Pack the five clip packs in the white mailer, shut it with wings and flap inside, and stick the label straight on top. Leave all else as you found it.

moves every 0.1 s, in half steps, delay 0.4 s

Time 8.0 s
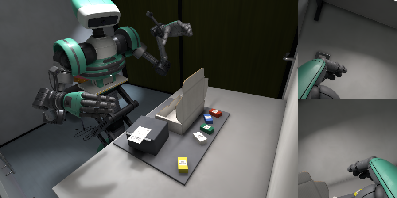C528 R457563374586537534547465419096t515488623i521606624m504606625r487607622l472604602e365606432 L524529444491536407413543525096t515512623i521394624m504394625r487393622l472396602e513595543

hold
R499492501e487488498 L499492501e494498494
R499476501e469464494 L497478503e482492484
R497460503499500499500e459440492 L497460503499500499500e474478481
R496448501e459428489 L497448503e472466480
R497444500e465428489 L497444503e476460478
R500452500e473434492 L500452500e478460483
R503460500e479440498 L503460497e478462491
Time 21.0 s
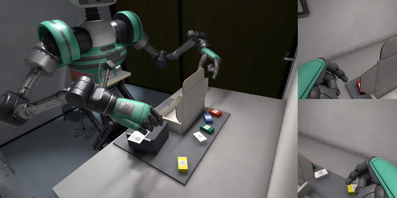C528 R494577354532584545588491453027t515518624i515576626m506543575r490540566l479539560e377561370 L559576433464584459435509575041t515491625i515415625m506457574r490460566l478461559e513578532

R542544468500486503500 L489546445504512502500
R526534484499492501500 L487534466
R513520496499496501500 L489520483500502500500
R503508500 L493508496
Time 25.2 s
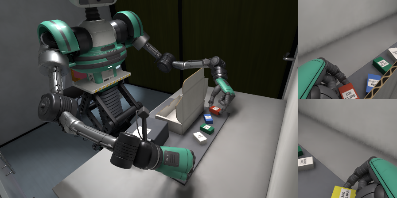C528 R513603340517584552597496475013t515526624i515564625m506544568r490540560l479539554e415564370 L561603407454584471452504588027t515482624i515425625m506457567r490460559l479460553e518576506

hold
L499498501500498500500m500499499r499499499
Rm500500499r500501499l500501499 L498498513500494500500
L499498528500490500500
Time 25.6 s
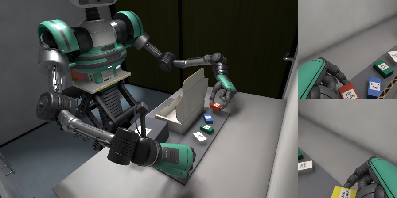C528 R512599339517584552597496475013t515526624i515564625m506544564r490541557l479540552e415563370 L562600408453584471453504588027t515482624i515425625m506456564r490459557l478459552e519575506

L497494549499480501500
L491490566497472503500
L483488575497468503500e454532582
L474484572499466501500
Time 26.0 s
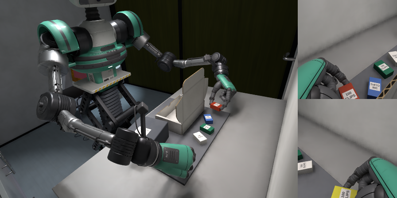C528 R512599339517584552597496475013t515526624i515564625m506545563r490542557l478541551e415563370 L562599409454584471451504587027t515482624i515425625m506455562r490458556l478459551e518575507

L463480563500464500500
L455478554500464500500
L447476540499464501500
L441476526499464501500
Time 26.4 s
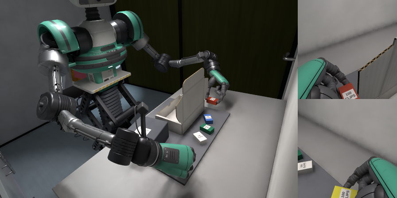C528 R513599339517584552597496475013t515526624i515564625m506545563r490542556l478542551e415563370 L561598421459583461436504577027t515482624i515425625m506455562r490458556l478459551e512581521

L435478504500464500500
L431482486503464500500
L429490463501464501500
L429498443501464501500
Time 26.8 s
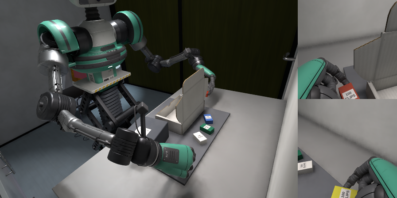C528 R512599339517584552597496475013t515526624i515564625m506545563r490542556l478542551e415563370 L552593432471582451418505557027t515482624i515425625m506455562r490458556l478459551e500585535

Rt500513496r500501500 L431506428503464500500
L435512418501466499500e482516420
L440520414501470499500e517502431
L447526415501472501500e537494432
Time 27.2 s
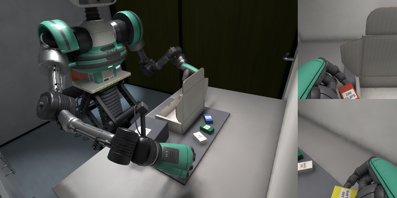C528 R512599339517584552597496475013t515526624i515564625m506545563r490542556l478542551e415563370 L539590430485582445406504533027t515482624i515425625m506455562r490458556l478459551e488591533

R500498500 L455532421501474501500e534488429
L462536428501478501500e527486433
L472536444500484500500e522486451
L482536464500490500500e520490469
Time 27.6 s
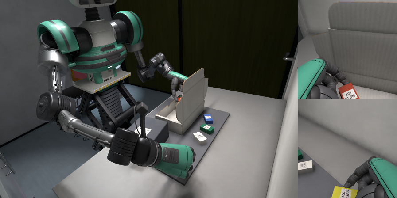C528 R512599339517584552597496475013t514527624i515565625m506545563r490543556l478542551e415563370 L525593413498583444400504509027t515482624i515425625m506455562r490458556l478459551e484594517

L492532483e517492489
L496524493e514496497
L499514499500500500500e507496502
L499510501e501500501
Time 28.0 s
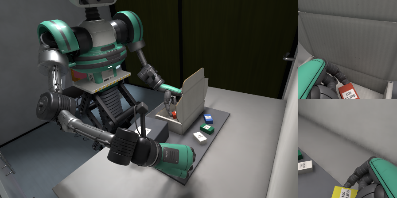C528 R512599339517584552597496475013t514527624i515565625m506545563r490543556l478542551e415563370 L517600398507583445400504493027t515482624i515425625m506455562r490458556l478459551e490592503

hold
hold
hold
R496490510 L501498501t500490499i501510499r500499500
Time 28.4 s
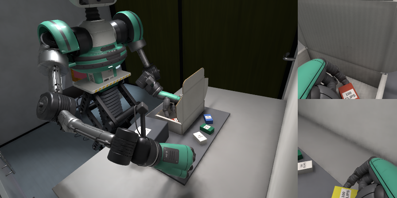C528 R512599339517584552597496475013t514527624i515565625m506545563r490543556l478542551e415563370 L516606396509584446401504490027t515482624i515425625m506455562r490458556l478459551e493591502

R488480522497502500500 Lt500497500i500503500
R478464541497506500500 L500496500t500501500i500499500r500501500
R472452557497508497500 L499492501t500501500r500501500
R466446571497508497500 L499484501t500502500i500499500
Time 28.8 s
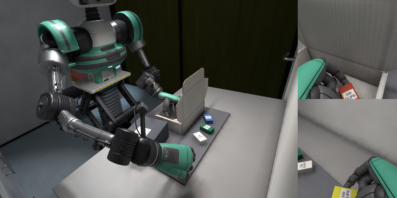C528 R512599339517584552597496475013t514527624i515565625m506545563r490543556l478542551e415563370 L516606396509584446401504490027t515482624i515425625m506455562r490458556l478459551e493591502

R463448583496506498500 L501476504t500502500i500498500
R463454588497506500500 L508462517499504501500t500505500i500494500m500501502r500500501l500501501
R464466593497508500500 L518454536499510501500t500507500i500492500m500501505r500501502l500501504
R474478597497508500500 L531458562499516499500t501506500m500500506r500501506l500501503e537492567
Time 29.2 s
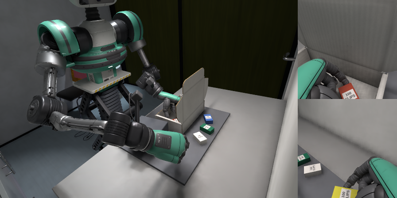C528 R509593347519585550596495471013t514527624i515565625m506545563r490543556l478542551e404566370 L516605396508584446401504490030t514484625i515423626m506455562r490459556l478459551e493591502

R486490602496506501500 L543466580499522499500t501503500m500500506r500501504l501501506e544486599
R503502602496504501500 L552474592497528500500m500500506r500500503l501501504e544474621
R519514598496504501500 L557480595497530500500m500501505r500500502l501501503e542460634
R536524593497504503500 L560484589497534500500r500500502
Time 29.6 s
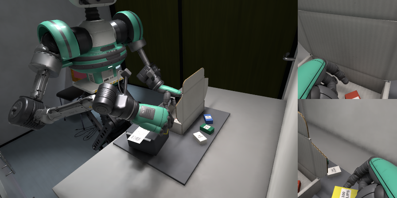C528 R501584364523586546594493466013t514527624i515565625m506545563r490543556l478542551e388567371 L518598399506583445400503494037t514489625i515418626m506456565r490459558l478459553e495590505

R549530586496504504500 L562488582497536500500r500500502l500500501
R559534576496502504500 L566492567499536501500r500500502
R562540568497502503500 L568496551499538501500r500500502
R561544558498502504500 L567498530499538501500
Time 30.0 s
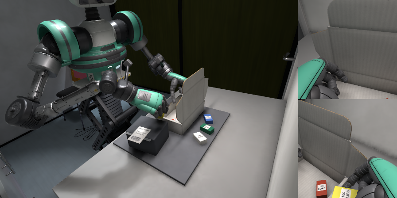C528 R501584385524588541592493462013t514527624i515565625m506545563r490543556l478542551e385569373 L528593418496582443401504512042t515492625i515415626m506456573r490460563l479461558e504585529

R556546547 L566500514497538503500
R540544531499500501500 L565502496497538503500
R525540518499500501500 L563504482499536501500
R513532507 L559504466499536501500
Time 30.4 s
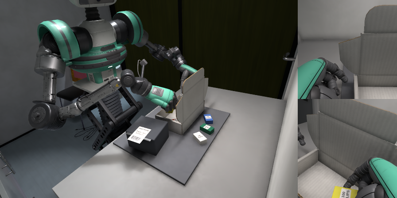C528 R512592402522589539592494460013t514527624i515565625m506545563r490543556l478542551e399577380 L541591432481582446408504538041t515492625i515415626m506457574r490460565l478461559e512568551

R504526504 L552506456499538501500
R501516501 L542504446499538501500
R500508500 L531504440499538501500
L518502433500538500500
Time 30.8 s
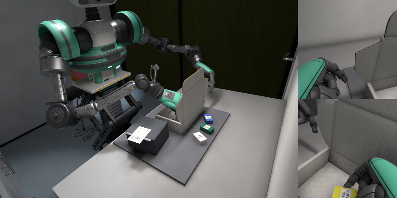C528 R521601409521590538591496460013t514527624i515565625m506545563r490543556l478542551e408581385 L554591433466581452421504562041t515492625i515415626m506457574r490460566l478461559e520560550

L507500429500538500500
L490498426500538500500
L475500424499536499500
L463504430500532497500
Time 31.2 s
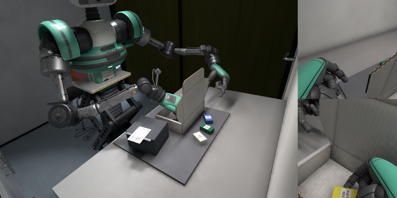C528 R522605410521590538591496460013t514527624i515565625m506545563r490543556l478542551e408582387 L564592422453580462441504581041t515492625i515415626m506457574r490460566l478461559e526564531

L457508441501528499500
L467508460501518499500
R500500500 L479508478500508500500
L493504493500502500500
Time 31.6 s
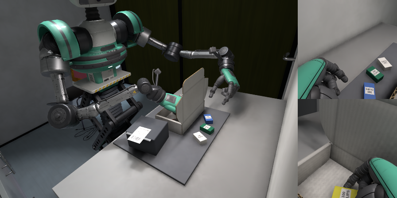C528 R522605410521590538591496460013t514527624i515565625m506545563r490543556l478542551e408582387 L562592407444579476466504594041t515492625i515415626m506457574r490460566l478461559e530562507

hold
L500500500
hold
Rt501509498i501490497
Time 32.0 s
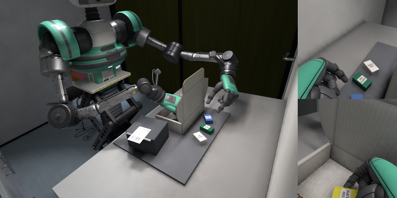C528 R522605409521590538591496460013t514527624i515565625m506545563r490543556l478542551e408582387 L555594398441580486480503598041t515492625i515415626m506457574r490460566l478461559e528559495

Rt500503499i500497499 L497508500
R499498501t500499500i500501500 L493520501
R499496501t500499500i500501500 L486536500
R500494500t500499500i500502500 L482544498
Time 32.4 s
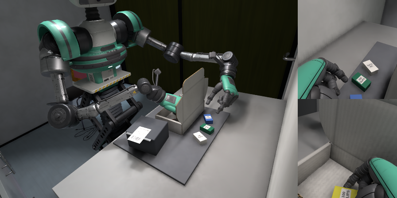C528 R522605410521590538591496460013t514527624i515565625m506545563r490543556l478542551e408582387 L554594398441580486480503598041t515492625i515415626m506457574r490460566l478461559e528559495

R500488500t500498500i500502500 L483544497
R499478499t500495500i500507500m500500502r500499501l500499501 L487536498
R489464491499500499500t500493500i500509500m500499506r500500503e498488483 L492526500
R478450483t501495501r500498506l500499504 L497514500
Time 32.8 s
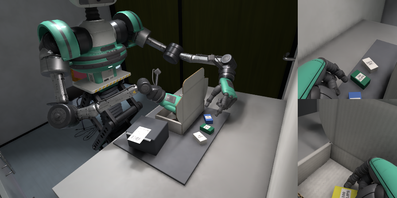C528 R522605410521590538591496460016t514525624i515566626m506545563r490543556l478542551e408582387 L553598398441580486480503598041t515492625i515415626m506457574r490460566l478461559e527561495

R458446468499496499500i500503500m500500506r500499503 L497506500
R442448453499494499500t501499500m500500506r500497504l501499506
R432456440499492499500r500498504
R431464431500490497500m500500503l501499504 L500498500
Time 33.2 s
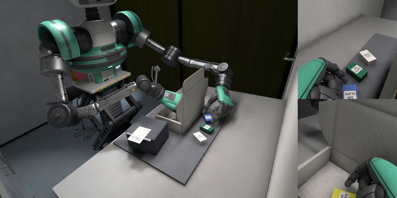C528 R521601409521590538591496460023t514520624i515573626m506544565r490543557l478541551e408581385 L550606397441580486480503598041t515492625i515415626m506457574r490460566l478461559e525564495

R435472421500488497500
R444476415500488497500r500501501
R461482410500484500500r500501501
R482486406500480500500
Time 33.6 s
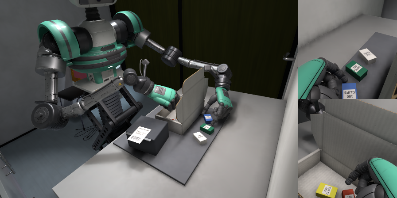C528 R510590400521590537593494463027t515518624i515576626m506544573r490539563l478539558e398576378 L550607397441580485480503598041t515492625i515415626m506457574r490460566l478461559e525565495

R516494413501478501500
R548502426500476503500
R576508449500474503500
R594512471497474503500
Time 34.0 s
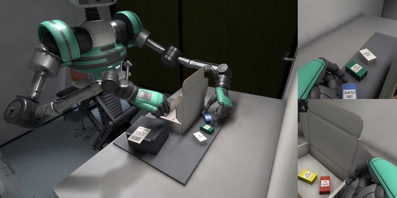C528 R499585383519590539596492472028t515517624i515576626m506544574r490540565l479539559e384567371 L550607397441580485480503598041t515492625i515415626m506457574r490460566l478461559e525565495

R602518488497476503500
R600522498496480504500
R589526506497484503500
R573528507496486501500
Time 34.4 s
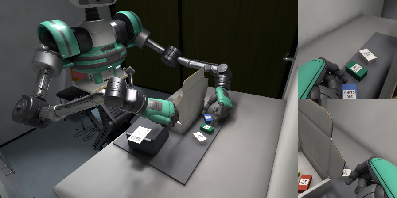C528 R507585367511590542599493489028t515517624i515576626m506544574r490540566l479539560e399565368 L550607397442580486480503598041t515492625i515415626m506457574r490460566l478461559e525565495

R548524507496492501500
R525518506497496500500
R508510503
hold
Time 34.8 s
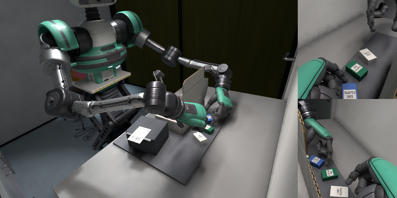C528 R527589365502591542600496505028t515517624i515576626m506544574r490540566l479539560e425560372 L550607397441580486480503598041t515492625i515415626m506457574r490460566l478461559e525565495

hold
hold
R500510503 Lt500498500i501502500
R500522506 Lt500496500i501504500
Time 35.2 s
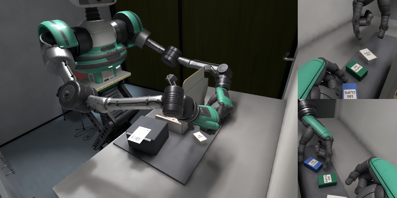C528 R534593366499591541599496510028t515517624i515576626m506544574r490540566l479539560e434558375 L550607397441580486480503598041t515492625i515415626m506457574r490460566l478461559e525565495

R500538508 Li500504500
R500548508 Lt500496500i500505500
R501548510 Lt500497500i500505500
R500538508 Lt500497500i500505500
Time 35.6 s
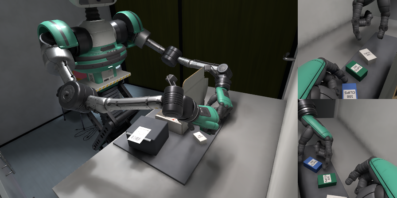C528 R534594366500591541599496509028t515517624i515576626m506544574r490540566l479539560e434558375 L550607397441580486480503598041t515492625i515415626m506457574r490460566l478461559e525565495

R500524506 Lt500496500i500505500
R498514504 Lt500496500i499500500
R500506503 L500496500t500499500i500502500
L501490501t500495499i500507499m500500499r500500499
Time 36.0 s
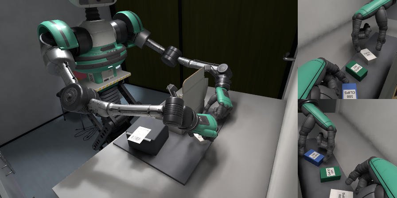C528 R534603368500591541599496509028t515517624i515576626m506544574r490540566l479539560e434561377 L550607397441580486480503598033t515487625i515422626m506457574r490460566l478461559e525565495

L504478502t501490499i502513498m500500497r500500497l501500497
L508468503t501487498i502514497m500500497
L511468503m500500497r500500497
L511474503t501485498i501513498m500500497r500500497l501499498
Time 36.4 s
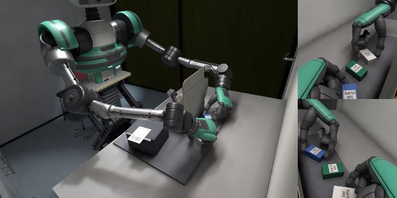C528 R534607369500591541599496509028t515517624i515576626m506544574r490540566l479539560e434562378 L550607397441580486480503598030t515485625i515423626m506457574r490460566l478461559e525565495

L504486502500502500500i501512498m500500497l501499498
Lt501486498m500500497r500500497l500499498
L500498500
Lm500500497r500499497l500500498
